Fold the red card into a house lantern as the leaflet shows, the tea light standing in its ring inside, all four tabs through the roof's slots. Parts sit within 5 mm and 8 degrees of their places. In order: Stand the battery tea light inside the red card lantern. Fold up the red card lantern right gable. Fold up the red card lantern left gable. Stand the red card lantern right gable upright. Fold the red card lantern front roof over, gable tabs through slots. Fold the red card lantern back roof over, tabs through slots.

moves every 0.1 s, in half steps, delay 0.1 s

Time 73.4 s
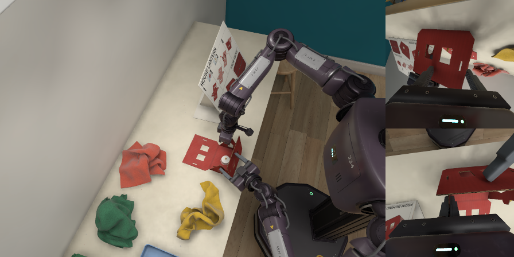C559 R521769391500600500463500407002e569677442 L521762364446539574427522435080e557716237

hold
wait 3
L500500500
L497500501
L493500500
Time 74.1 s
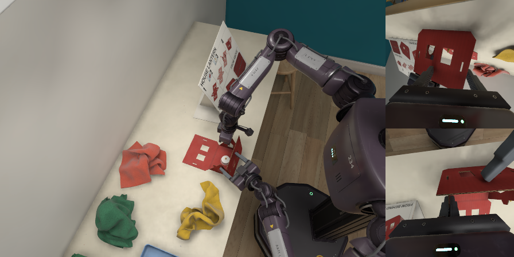C559 R521769391500600500463500407002e569678442 L520762365446539574427522435080e557716237

L492500502500502500500
L492500502
L493498503
L496498502
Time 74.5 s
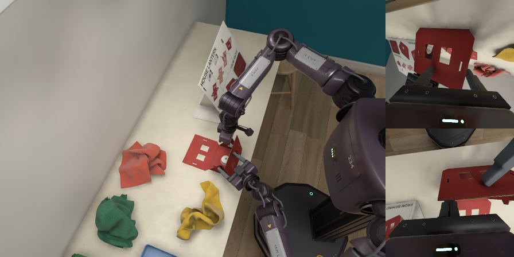C559 R521769391500600500462500407002e569677442 L519762365446539575427522436080e557716238

L498500503
L499500504
L499500504
L499500504
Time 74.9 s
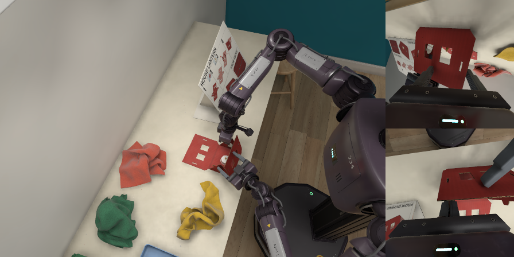C559 R521769391500600500462500407002e569678442 L518762366446539575427522436081e556716238

R504502501 L498502506
L496502507
L494502506
R505502496 L488502504
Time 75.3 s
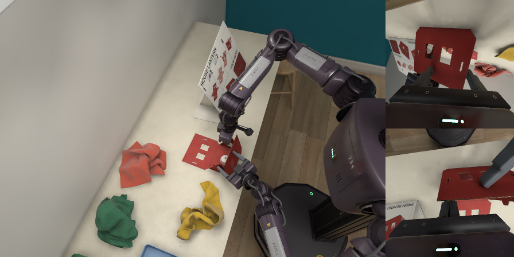C559 R521769392500600500462500408002e569678442 L518762366447539575426522436081e556716239

L482502505
L480502506
L481504504
L483504503
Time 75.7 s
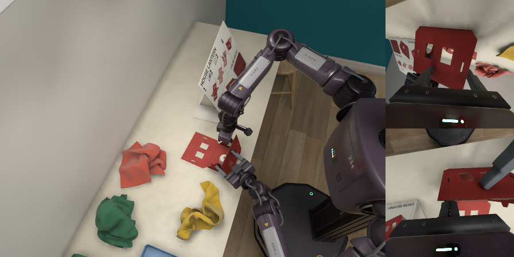C559 R521769392500600501460501408002e569678442 L516762367448539576425523438081e556716239

L483504503
hold
hold
hold
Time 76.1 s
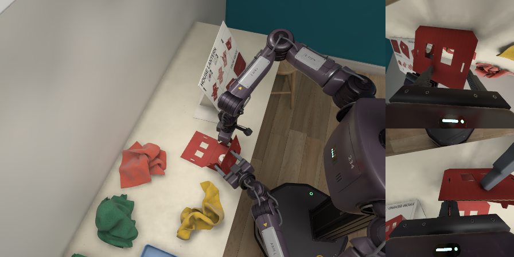C559 R520769392500600501460501408002e569678442 L516762367449538577425523438081e556716239

L492504502
L496502499
L502502497
L510500495
L514498493
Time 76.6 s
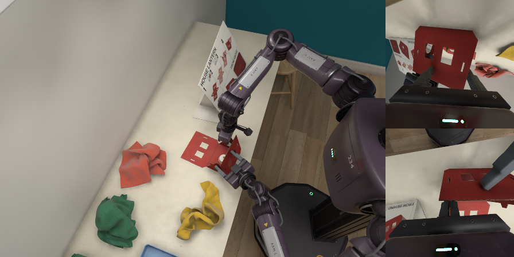C559 R521769392500600501461501408002e569677442 L517762367448539576426523437081e556716239

L517498492
L513498494
L509500497e497494501
L507500497
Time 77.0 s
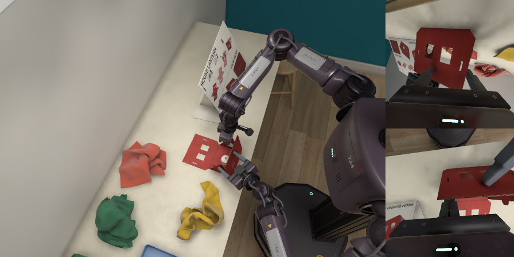C559 R521769392500600500463500407002e569677442 L519762365446539575427522436080e557716238

hold
hold
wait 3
L501500503
L499500504
